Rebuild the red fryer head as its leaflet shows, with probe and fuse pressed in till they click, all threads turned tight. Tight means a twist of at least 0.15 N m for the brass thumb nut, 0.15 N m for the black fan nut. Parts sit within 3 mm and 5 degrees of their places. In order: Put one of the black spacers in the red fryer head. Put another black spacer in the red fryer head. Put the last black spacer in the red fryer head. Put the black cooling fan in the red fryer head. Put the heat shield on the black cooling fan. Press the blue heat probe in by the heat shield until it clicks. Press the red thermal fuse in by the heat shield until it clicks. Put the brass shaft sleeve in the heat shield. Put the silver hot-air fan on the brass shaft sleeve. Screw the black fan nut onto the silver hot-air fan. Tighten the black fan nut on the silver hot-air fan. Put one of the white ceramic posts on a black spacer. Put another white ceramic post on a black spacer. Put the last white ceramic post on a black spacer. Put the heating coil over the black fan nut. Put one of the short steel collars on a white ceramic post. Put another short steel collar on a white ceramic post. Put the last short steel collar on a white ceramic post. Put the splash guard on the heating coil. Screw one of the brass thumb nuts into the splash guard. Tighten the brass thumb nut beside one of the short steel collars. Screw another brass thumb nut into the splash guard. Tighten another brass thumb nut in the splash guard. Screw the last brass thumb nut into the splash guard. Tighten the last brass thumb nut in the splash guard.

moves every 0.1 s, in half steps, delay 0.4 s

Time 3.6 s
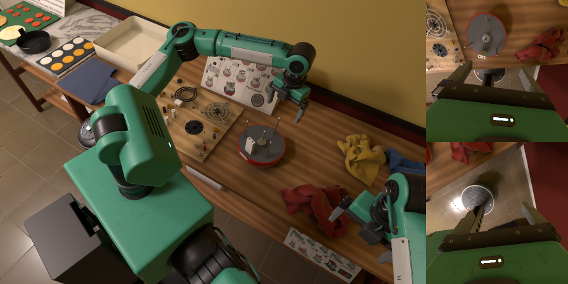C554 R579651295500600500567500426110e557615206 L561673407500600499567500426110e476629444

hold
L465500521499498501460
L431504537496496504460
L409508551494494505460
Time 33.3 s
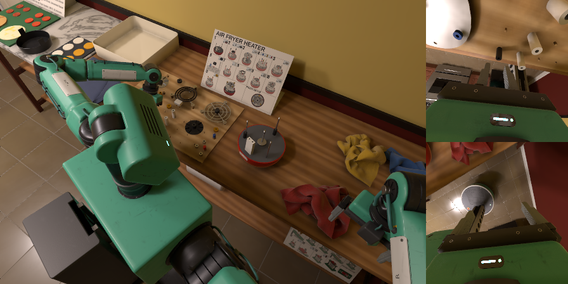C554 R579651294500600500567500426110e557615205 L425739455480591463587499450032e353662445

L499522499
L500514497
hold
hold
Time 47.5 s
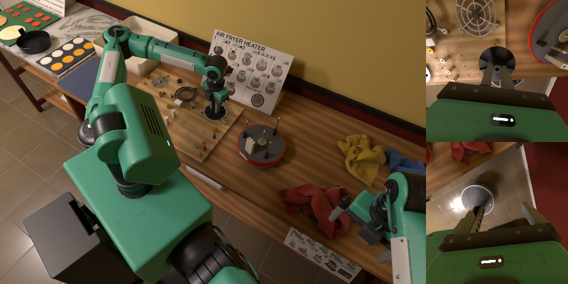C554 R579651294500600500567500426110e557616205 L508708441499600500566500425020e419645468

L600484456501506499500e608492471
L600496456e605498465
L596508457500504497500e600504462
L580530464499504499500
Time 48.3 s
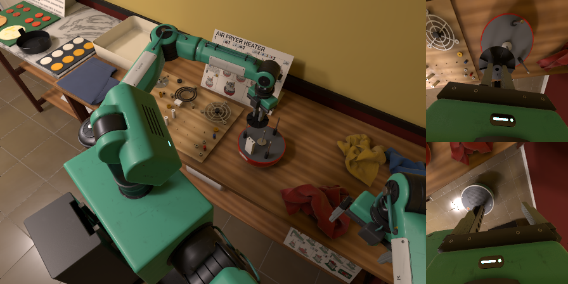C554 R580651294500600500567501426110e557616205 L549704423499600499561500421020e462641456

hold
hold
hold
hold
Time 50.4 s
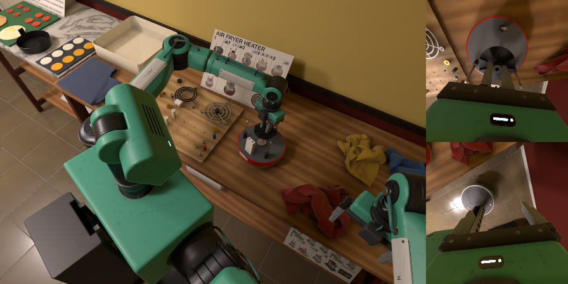C554 R580651294500600500567501426110e557616205 L554717421500600499559499420020e468648455

L496534501
L496514501
L496504501
hold
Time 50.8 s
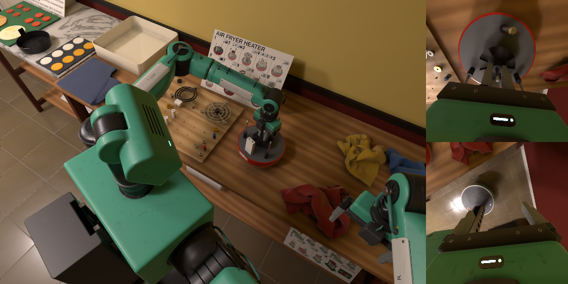C554 R580651294499600500567501426110e557616205 L554732421500600499559499420020e469656455

hold
L496500501500500500514
hold
hold
hold
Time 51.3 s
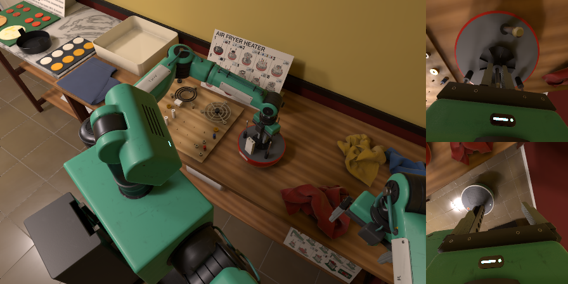C554 R580651294500600500567501426110e557616205 L554734421500600499560499420020e469658455

hold
hold
hold
hold
hold
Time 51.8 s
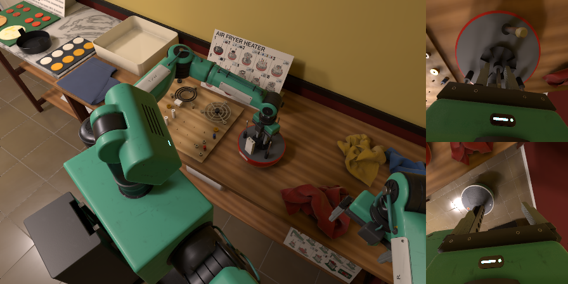C554 R580651294500600500567501426110e557616205 L554734421500600499560499420034e469658455

hold
hold
L499498499
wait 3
L496464498e501480499
L494428500e497460500
L496402501e494450500
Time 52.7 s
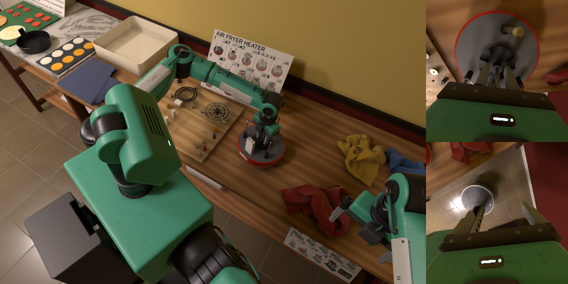C554 R580651294500600500567501426110e557616205 L554734421500600499560499420034e469658455

L490400504500504500500e486452502
L469412514500514500500e470458511
L445430522500522500500
L421450535500526500500
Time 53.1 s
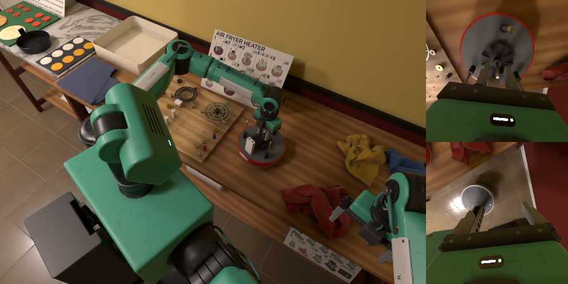C554 R580651294500600500567501426110e557616205 L554722421500600499559499420034e468651455

L406466541500528500500
L397480544500530500500e403496533
L395490545500530500512e401496527
L395496545500530503500
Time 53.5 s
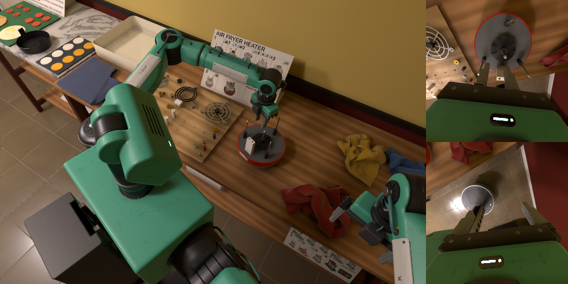C554 R580651294499600500567501426110e557616205 L544707425500600499548499412034e457643459

L395500545500530503500
L395504545500530500500
L395506545500528500500
L395508545501528501500e392514499
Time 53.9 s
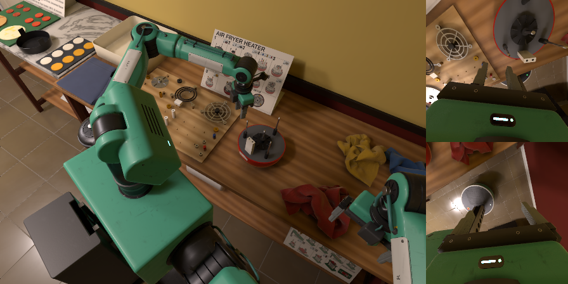C554 R580651294499600500567501426110e557616205 L523704435500600499527499404046e435643466

L397510544501530501500e394512492
L397512544499530501500
L397514544499530501500
L398516545501530501500
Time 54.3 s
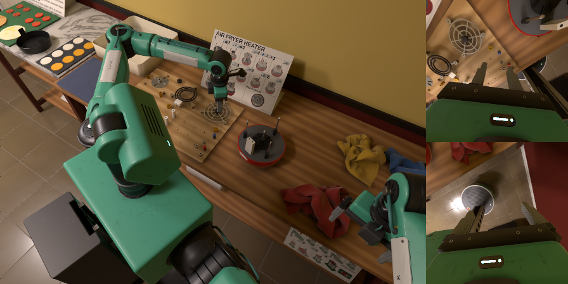C554 R579651294500600500567501426110e557616205 L501705445500600499506499400046e411647468

L400516544501530501500
L398518542500528500500
L398520542500528500500
L398522542501530501500
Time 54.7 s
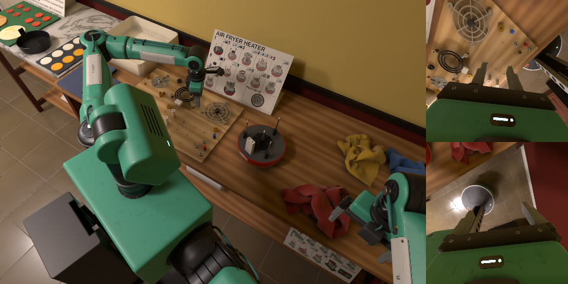C554 R579651294500600500567501426110e557616205 L480708454500600499484499401046e387652464

L400522544501530501500
L401524542500530500500
L401524542500530500500
L400528541501530501500
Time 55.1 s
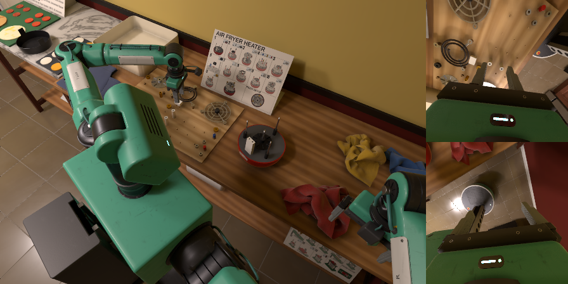C554 R579651294500600500567501426110e557616205 L459713464500600499463499407046e366657454

L400530541501530501500
L403532541500530500500e449518446
L403534541500530500500e455518449
L404538540501530501500e463514455
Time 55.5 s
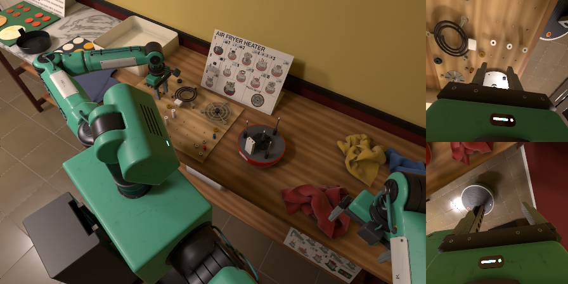C554 R579651294500600500567501426110e557616205 L438719473500600499444499417046e350661443

L406542538501530501500e471510461
L411548536500530500500
L420552534500528500500
L443556524501522501500
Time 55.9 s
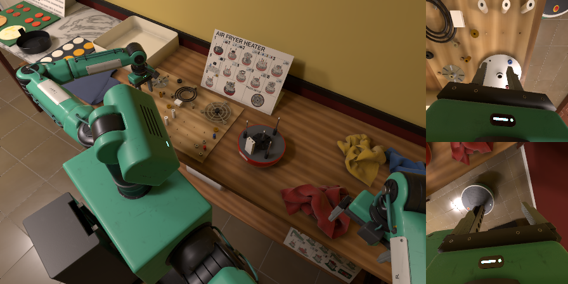C554 R579650294500600500567500426110e557616206 L418726482500600499427499431046e340664432

L467552514501516501500
L486532505
hold
L500498497501500499500
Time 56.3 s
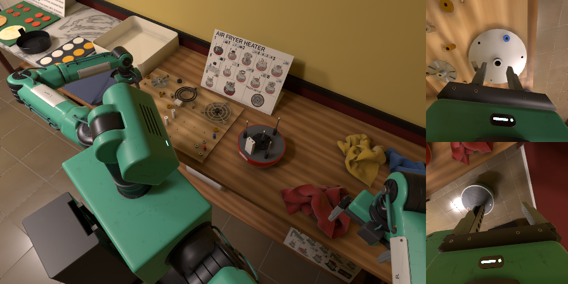C554 R579651294500600500567500426110e557615206 L402738489500600499415499447046e336665427

L500496497
L500500497
L504516499
L506534500
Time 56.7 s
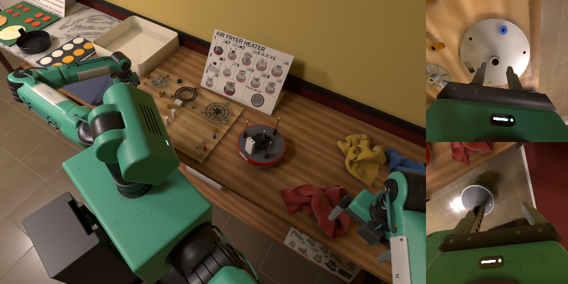C554 R579651294500600500567500426110e557615206 L400742490500600499414499450046e336664427

L506538500
L501530499501500499500
L500516497
hold
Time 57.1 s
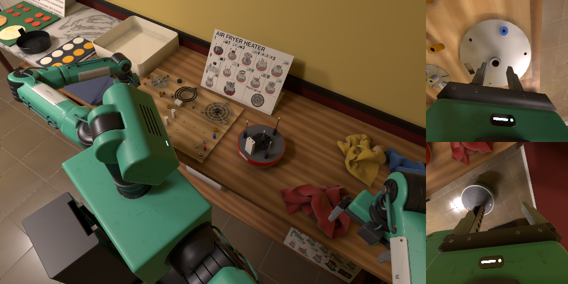C554 R579651294500600500567500426110e557615206 L401746490500600499414499450046e337664428

L500498497
L500498497500500500460
L499498499500500500460
L499498499500500500465
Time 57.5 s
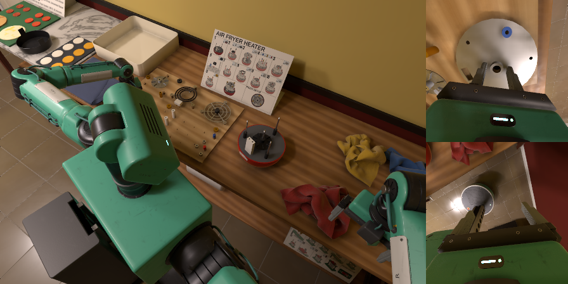C554 R579651294500600500567500426110e557615206 L401750491500600500414500450046e338664429

hold
hold
hold
hold
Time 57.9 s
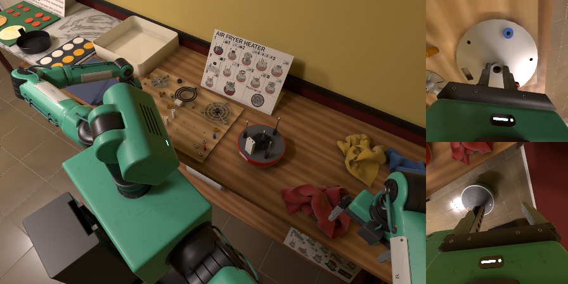C554 R579651294500600500567500426110e557615206 L401750490500600500414500450028e338664429

hold
L502498496
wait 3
L501472499500498500500e496510493
L507448496500494500500
L522442489500484500500
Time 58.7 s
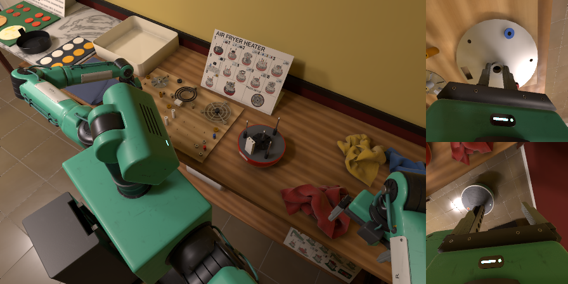C554 R579651294500600500567500426110e557615206 L401750490500600500414500450027e338664429

L538448480500472500500
L554452473500466500500
L561458470500464500500
L563464468500462500500
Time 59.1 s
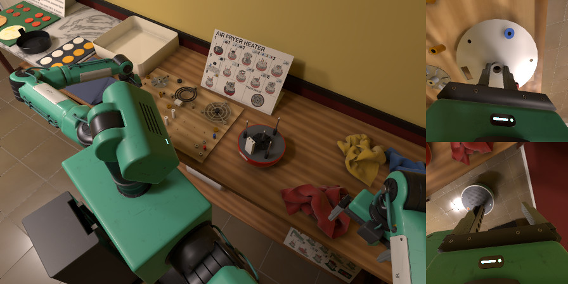C554 R579650294500600500567500426110e557615205 L403743489500600500417500445027e337665428

L563466468500462500500
L564468467500462500500e524500530
L566470466500462500500
L567470467500462500500
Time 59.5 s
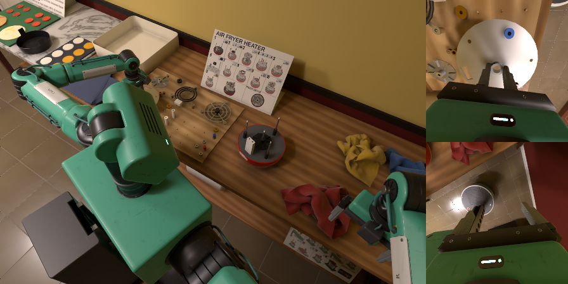C554 R579651294500600500567500426110e557615205 L415734484500600500434500425027e340664431

L567470467501462499500
L567472467500462497500
L566472466499462499500
L567472467500462500500
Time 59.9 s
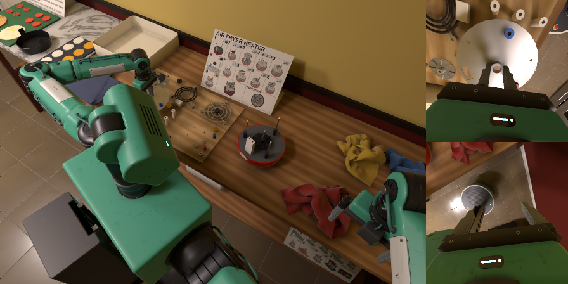C554 R579650294500600500567500426110e557616206 L429728477500600500457500410027e346663438

L566476466500462500500
L567476467500462500500
L567474467500462500500
L569474466499462499500e559478536
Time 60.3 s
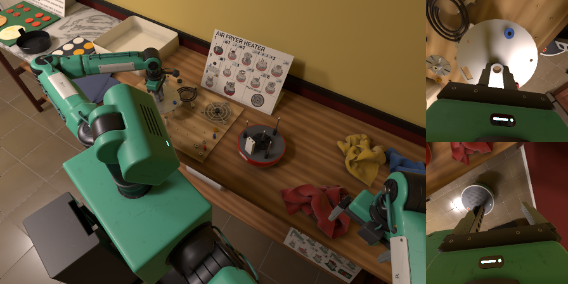C554 R579651294500600500567500426110e557616206 L443723470500600500484500401027e354661446

L566476466500462497500
L567476467501462499500
L567478464500462500500
L569476466500462500500
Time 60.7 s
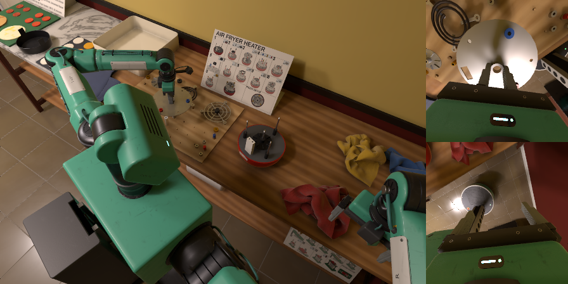C554 R579651294500600500567500426110e557616205 L458718463500600500512500401027e366658454

L567478467500464500500
L567478467499464499500e575476524
L566478466499462499500
L566476466501462499500
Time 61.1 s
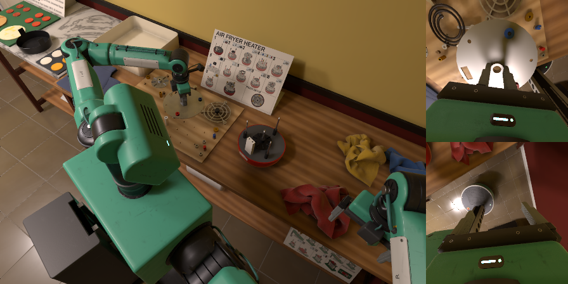C554 R579651294500600500567500426110e557616205 L472714456500600500539501408027e380654461

L567478467501462499500
L567480467499462499500
L569482466499462499500
L567482464500462500500
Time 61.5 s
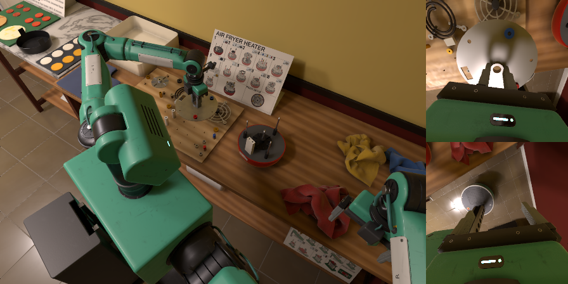C554 R579651294500600500567500426110e557616205 L487710450499600500562501422027e395649465

L566482466501462499500e579476502
L566482466501462499500e577478499
L567482467500462497500e578480495
L567484467499464499500e580482490
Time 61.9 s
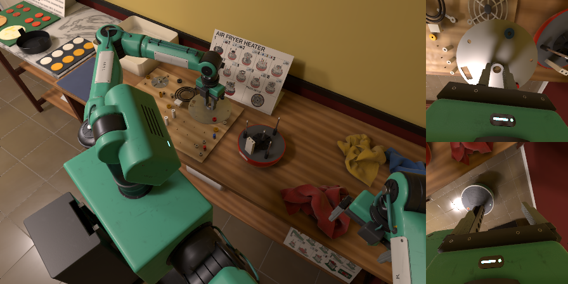C554 R579651294500600500567500426110e557616205 L501707443499600500582501442027e412646467

L567484467499464499500
L567486467500462500500
L567486467501462499500
L567490464501462499500
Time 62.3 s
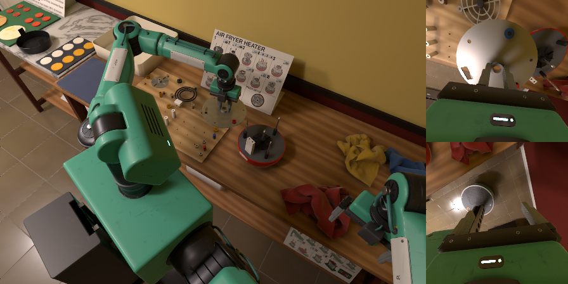C554 R580651294500600500567500426110e557616205 L516703436500600500594500467027e428641466

L566494466499464499500
L563500468499464499500e569494476
L554508473500468500500e564496475
L535518482501478499500
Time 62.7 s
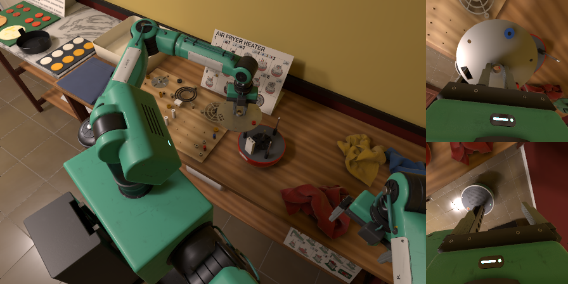C554 R580651294500600500567500426110e557616205 L531701428499600500600501495027e445639463

L516526491500488497500
L501518499
hold
L496498501500500500500
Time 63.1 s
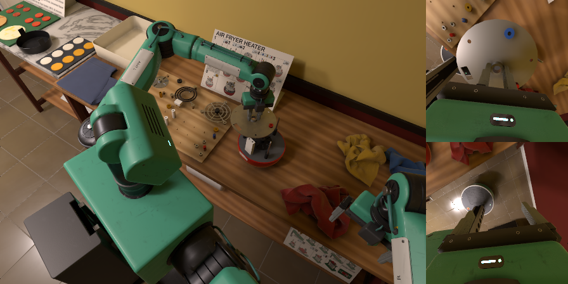C554 R580651294500600500567501426110e557616205 L543704423499600500599501517027e457638458

hold
L501498499
L520498496500496500500
L540500494500494500500
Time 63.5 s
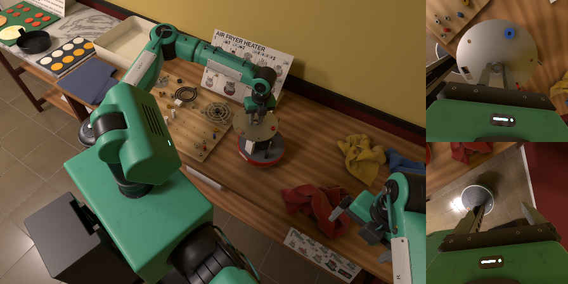C554 R579651294500600500567500426110e557616205 L543706423500600500598500519027e458640458

L550502493500494500500
L546502494500494500500
L526500496
hold
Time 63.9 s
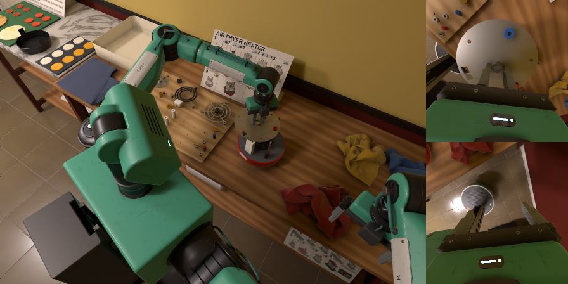C554 R580651294500600500567500426110e557616205 L549707422499600500598501522027e462641456

L496500501
L496506501
L497510500
L499510499
